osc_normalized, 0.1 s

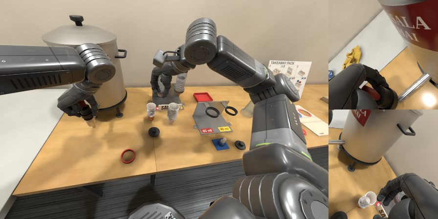R 456 -238 245, 0 1 -100, 99 16 0, 24, tips 15 27 124, 24 66 126, 6 66 125, -10 40 67, -21 39 59. L 536 30 178, 0 0 -100, -48 -87 0, 36, tips 15 -20 124, 24 -71 125, 7 -71 125, -10 -42 56, -22 -41 51. Head -32 36. Camera 157 -48 498, 58 -42 -70, -51 -85 9

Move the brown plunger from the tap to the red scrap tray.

[0.000, 0.000, 0.000, 0.000, 0.000, 0.000, 0.50, 0.000, 0.000, 0.000, 0.000, 0.000, 0.000, 0.000, 0.000, 0.000, 0.000, 0.000, 0.000, 0.000, 0.000, 0.000, 0.002, 0.012, 0.069, 0.000, 0.000, -0.063, 0.56, 0.000, 0.000, 0.000, 0.000, 0.000, 0.000, 0.000, 0.000, 0.000, 0.000, 0.000, 0.000, 0.000, 0.000, 0.000, 0.000, 0.000]
